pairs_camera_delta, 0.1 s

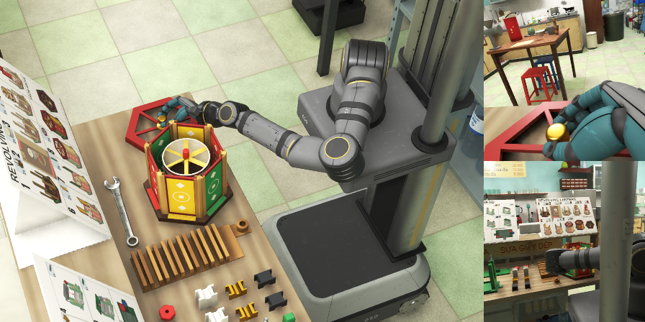R -202 -107 1956, -82 49 31, -23 -77 60, 18, tips 13 25 105, 18 55 106, 3 55 105. Base. Camera 1507, 1 -62 -78

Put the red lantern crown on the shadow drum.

position x=+0 y=-10 z=-12 rotation rx=+0.1 ry=+0.0 rz=+0.0 grip=-15 thumb thumb_x=+1 thumb_y=+12 thumb_z=-3 index index_x=-1 index_y=-9 index_z=-2 middle middle_x=+0 middle_y=-2 middle_z=-1 | base forward=+0 left=+0 turn_left=+0.0
